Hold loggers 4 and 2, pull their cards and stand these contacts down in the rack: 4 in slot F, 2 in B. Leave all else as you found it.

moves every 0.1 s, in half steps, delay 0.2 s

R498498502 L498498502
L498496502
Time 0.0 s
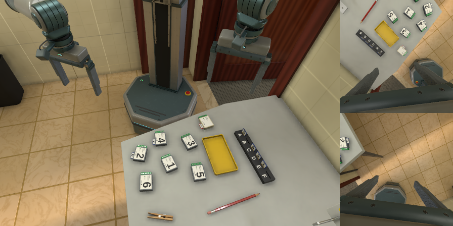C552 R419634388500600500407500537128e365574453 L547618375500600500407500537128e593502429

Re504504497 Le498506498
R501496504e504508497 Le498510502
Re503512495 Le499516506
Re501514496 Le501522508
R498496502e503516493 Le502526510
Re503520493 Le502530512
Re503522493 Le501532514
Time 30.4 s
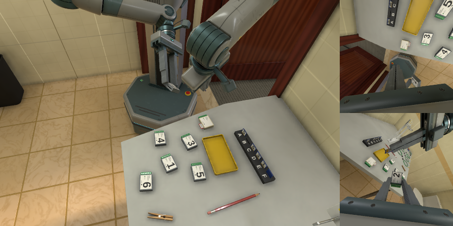C552 R497627384506545411433436463039e414569437 L528621374513589544426538445001e572539409

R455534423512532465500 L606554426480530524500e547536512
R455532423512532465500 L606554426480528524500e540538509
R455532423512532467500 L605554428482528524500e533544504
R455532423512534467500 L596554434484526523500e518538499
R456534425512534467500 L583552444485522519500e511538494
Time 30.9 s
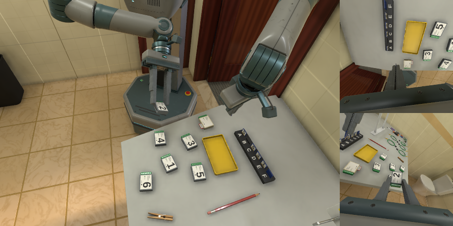C552 R488635367497554416412458477039e408580437 L550633358503595531411516458001e584547412

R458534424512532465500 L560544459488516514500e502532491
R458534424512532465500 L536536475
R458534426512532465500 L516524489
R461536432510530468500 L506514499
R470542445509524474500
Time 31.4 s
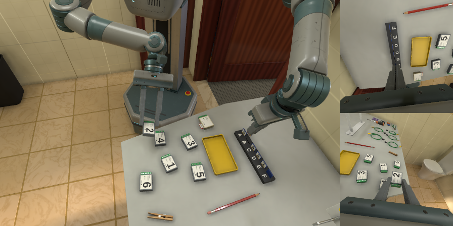C552 R480642350491563423402482497039e408589437 L566643347493597523404500471001e588554412

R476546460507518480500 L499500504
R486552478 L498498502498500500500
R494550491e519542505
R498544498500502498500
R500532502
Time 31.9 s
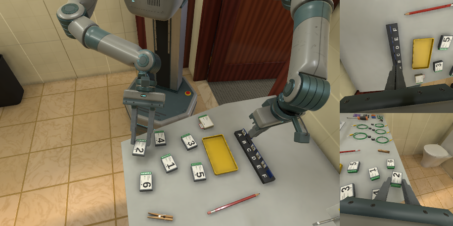C552 R473652339490570429401499513039e412596438 L567646346493597522404500471001e588555412

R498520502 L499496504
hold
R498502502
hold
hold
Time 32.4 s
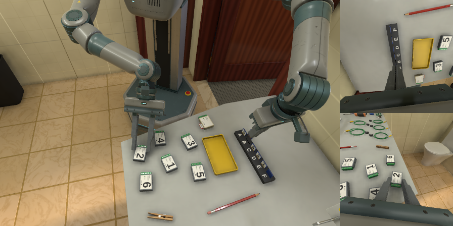C552 R473659338490570429401500514039e413601438 L567646346493597522404500471001e588555412

hold
L498500502
L500502502
L500506502
L500508502500502500500
L500510500
L500512500e483508487
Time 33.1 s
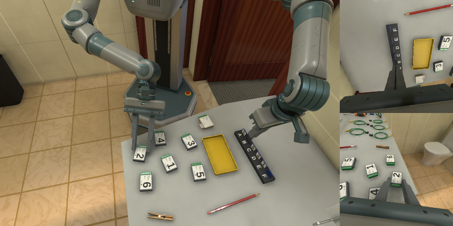C552 R473659338490570429401500514039e413601438 L567646346493597522404500471001e588555412

L498512502e481502487
L498512502e481502485
L498510502e483504487
L500512502
L501512504
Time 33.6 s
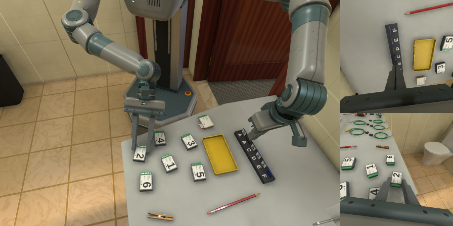C552 R473659338490570429401500514039e413601438 L567649346493597522404500472001e586555411

L499512504
L499512504
L498512502
L498512502
L498510502
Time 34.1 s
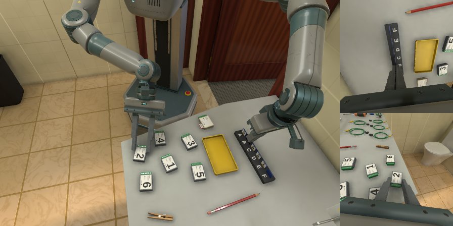C552 R473659338490570429401500514039e413601438 L567652346493597522404500472001e586556410

L499508504
hold
hold
R498498502500500500515 L501502504500500500515
hold
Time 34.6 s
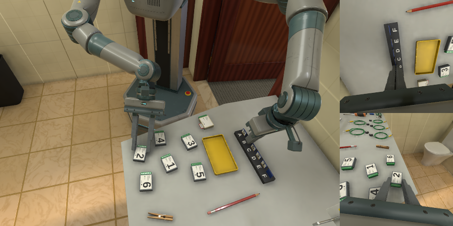C552 R473659338490570429401500514039e413601438 L567654346493597522404500472001e586557410

hold
L498496502
R499494504
R499486504 L498482502
R499472504 L498468502
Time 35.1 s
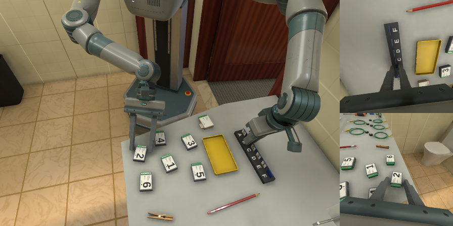C552 R473659338490570429401500514054e413601438 L568655346493597522404500472016e586558410

R499446504 L498438502
R498422511 L499414504
R493406528 L499392504
R487402549 L499386504
R480408571e443456502 L499398504
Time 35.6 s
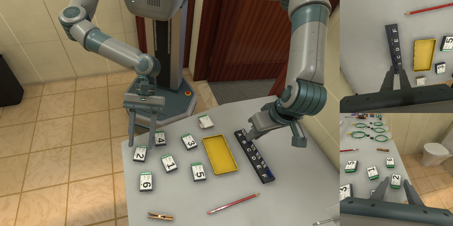C552 R473652338490570429401500514054e412597438 L567647346493597522404500472016e586554411

R476418582e442464505 L499418504
R479438573 L499448504
R484456556
R490474534
hold
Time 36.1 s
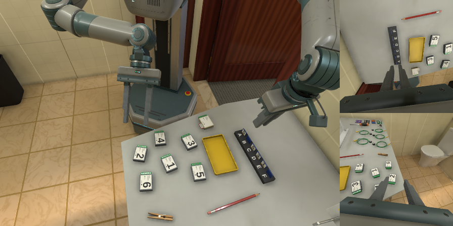C552 R470634351491570429401500513054e400587438 L567629346493597522404500472016e587546414

hold
hold
hold
hold
hold
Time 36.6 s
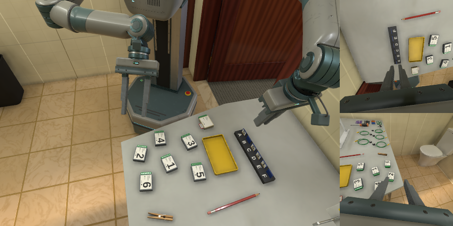C552 R469631355490570429401500514054e398586438 L568628346493597522404500472016e586546414

hold
hold
hold
hold
hold
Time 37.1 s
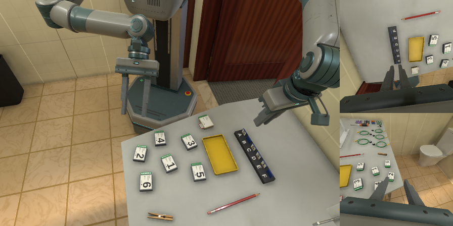C552 R469631355490570429401500514054e398586438 L567628346493597522404500472016e586546414

done
